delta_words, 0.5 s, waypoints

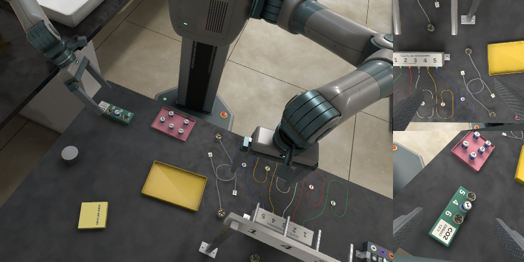R -240 794 596, 55 81 -19, 2 -24 -97, 128. L 234 610 258, 0 100 0, -97 0 24, 128. Base. Camera 874, 10 85 52, 99 -12 0

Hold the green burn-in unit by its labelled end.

R left 7 down 19 away 7 tipaway 13 cw 23 tipright 6 L right 0 tipaway 0 B500500500
